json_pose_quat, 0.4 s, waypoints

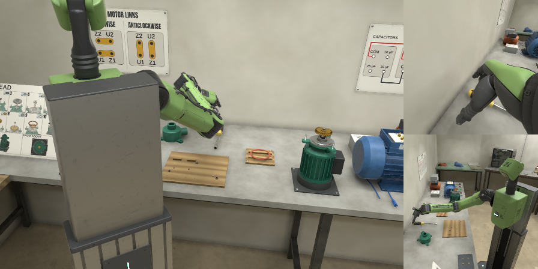R 495 -615 114, 45 -28 -85, -43 -90 7, 71, tips 15 -12 123, 15 104 124, 6 44 74, -10 41 66. Base. Camera -859 162 767, 78 -43 -46, -47 -88 2
{"arm": {"position": [0.495, -0.615, 0.114], "rotation": [0.093, 0.941, -0.201, 0.257], "gripper": 0.071, "thumb": [0.015, -0.012, 0.123], "index": [0.015, 0.104, 0.124], "middle": [0.006, 0.044, 0.074], "ring": [-0.010, 0.041, 0.066]}, "base": [0.000, 0.000, 0.000]}

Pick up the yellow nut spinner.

{"arm": {"position": [0.483, -0.629, 0.115], "rotation": [0.090, 0.937, -0.249, 0.229], "gripper": 0.050, "thumb": [0.015, 0.006, 0.125], "index": [0.015, 0.092, 0.125]}}
